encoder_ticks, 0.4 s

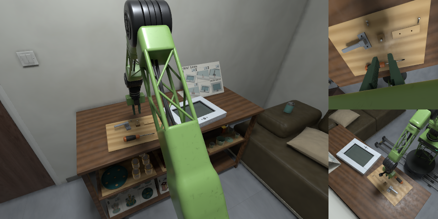R joints 3 39 99 0 42 1, 873 -39 128, 0 0 -100, -6 -100 0, 24. Torso joints 598. Camera 21 158 738, 75 -35 -56, -42 -91 0
2080,2496,3172,2048,2527,2056,24,598

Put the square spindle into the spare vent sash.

2080,2549,3144,2049,2501,2066,24,598
